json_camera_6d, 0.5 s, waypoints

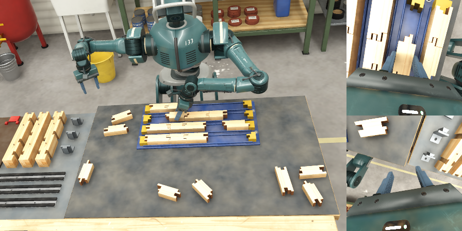R -418 -137 1948, 11 73 67, -88 39 -27, 59. L 20 -5 1900, -31 68 67, 6 -69 72, 43. Base. Camera 1332, -12 -72 -68
{"right": {"position": [-0.418, -0.137, 1.948], "rotation": [0.459, 0.563, -0.687, -0.881, 0.389, -0.271], "gripper": 0.059}, "left": {"position": [0.020, -0.005, 1.900], "rotation": [-0.950, -0.263, -0.169, 0.061, -0.687, 0.724], "gripper": 0.043}, "base": [0.000, 0.000, 0.000]}

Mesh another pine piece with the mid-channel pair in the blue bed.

{"right": {"position": [-0.418, -0.137, 1.948], "rotation": [0.459, 0.563, -0.687, -0.881, 0.389, -0.271], "gripper": 0.059}, "left": {"position": [0.022, 0.000, 1.904], "rotation": [-0.952, -0.257, -0.163, 0.061, -0.686, 0.725], "gripper": 0.059}, "base": [0.000, 0.000, 0.000]}
